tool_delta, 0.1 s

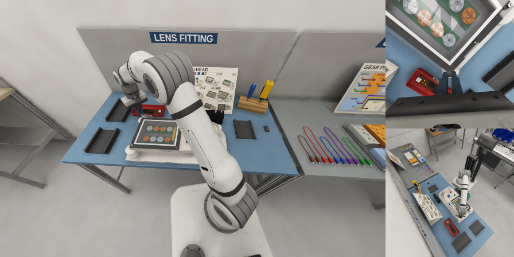R -295 513 528, -1 100 1, -74 0 -67, 8. Base. Head -8 51. Camera 641, 0 78 63, 100 0 0

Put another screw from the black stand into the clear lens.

R501500503500500500492 B500500500
